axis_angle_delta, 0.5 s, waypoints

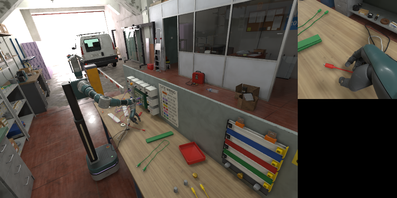R 427 -551 934, 33 -46 -82, -88 -47 -9, 16, tips 15 25 125, 15 69 126, 6 43 74, -10 40 66, -21 39 60. Base. Camera 1 -1700 1763, 40 81 -44, 86 -49 -11

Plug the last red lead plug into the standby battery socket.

position: -0.9 -3.5 -1.0; rotation: -0.52 0.36 -0.77 5.8; gripper: 1.6; thumb: 0.0 0.0 0.0; index: 0.0 0.0 0.0; middle: 0.0 0.0 -0.2; ring: 0.0 0.0 -0.1; little: 0.0 0.0 0.0
base: 0.0 0.1 0.0
